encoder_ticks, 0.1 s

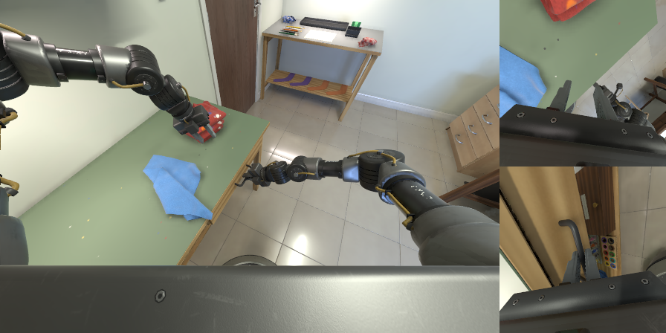R joints 61 20 -106 82 -11 -12 -21, 554 17 692, 32 67 -67, -30 -60 -74, 11. L joints 109 30 -121 98 -46 13 -8, 585 164 929, 13 -33 -94, 16 -92 35, 42. Torso joints 696. Base. Head 0 54. Camera 123 0 1382, 58 0 -81, 0 -100 0
2742,2281,845,2982,1926,1913,1815,11,3286,2388,671,3162,1530,2195,1956,42,696,0,0,2048,2049,2668

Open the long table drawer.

2741,2282,844,2981,1924,1913,1815,0,3286,2387,671,3161,1530,2196,1956,42,696,0,0,2048,2050,2667
